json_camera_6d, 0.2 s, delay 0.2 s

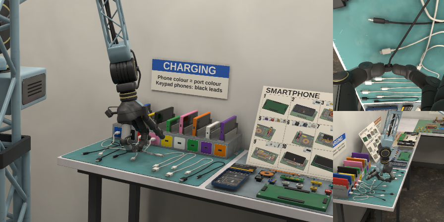R -99 135 1615, 16 97 15, 46 -21 86, 11, tips 0 -18 158, 30 126 156, 0 16 161, -30 127 155. Camera 495, 5 -98 -20
{"arm": {"position": [-0.099, 0.135, 1.615], "rotation": [-0.870, 0.068, 0.488, 0.465, -0.214, 0.859], "gripper": 0.011, "thumb": [0.000, -0.018, 0.158], "index": [0.030, 0.126, 0.156], "middle": [0.000, 0.016, 0.161], "ring": [-0.030, 0.127, 0.155]}}

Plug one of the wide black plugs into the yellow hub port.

{"arm": {"position": [-0.080, 0.100, 1.635], "rotation": [-0.977, 0.153, 0.146, 0.080, -0.370, 0.926], "gripper": 0.000, "thumb": [0.000, -0.015, 0.157], "index": [0.030, 0.126, 0.156], "middle": [0.000, 0.012, 0.159], "ring": [-0.030, 0.126, 0.156]}}
